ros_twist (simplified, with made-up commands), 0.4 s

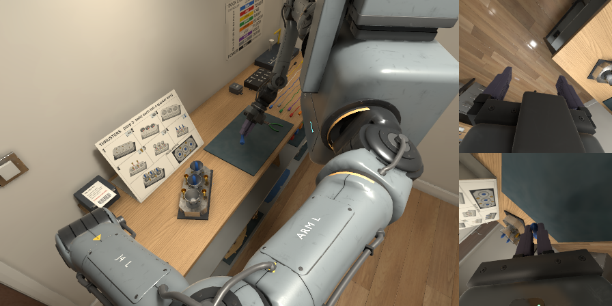R 242 -379 93, 47 53 -71, -78 -13 -62, 13. L 481 374 269, 0 0 -100, 0 -100 0, 94. Base. Camera 249 529 951, 5 -67 -74, -100 -7 0

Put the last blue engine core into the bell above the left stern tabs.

right_twist: {linear: {x: -0.017, y: 0.034, z: 0.002}, angular: {x: -0.63, y: -0.67, z: 0.69}}
right_gripper: {position: 0.000}
left_twist: {linear: {x: 0.000, y: 0.000, z: 0.000}, angular: {x: 0.00, y: 0.00, z: 0.00}}
left_gripper: {position: 0.094}
cmd_vel: {linear: {x: 0.000, y: 0.000}, angular: {z: 0.000}}
